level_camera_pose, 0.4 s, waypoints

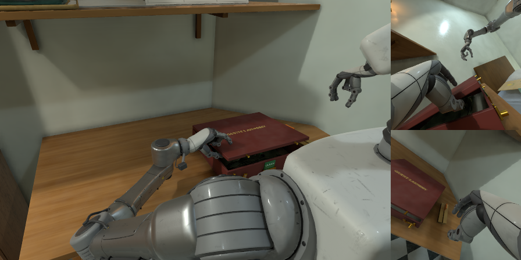R 536 365 823, 0 100 0, -33 0 94, 43, tips 14 21 134, 25 80 135, 7 80 135, -11 43 71. L 116 530 743, 78 59 22, -51 79 -35, 25, tips 14 -22 134, 16 -80 136, 7 -47 80, -11 -43 72. Base. Camera 659, 1 52 86, 100 -1 0
R634591456500600500467500594043t500500500i500500500m500500500r500500500 L529633436578559522449579465025t500500500i500500500m500500500r500500500 B500500500

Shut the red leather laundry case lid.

L529635435575562523446578467023t500498500i501501500r500500499 B500501499
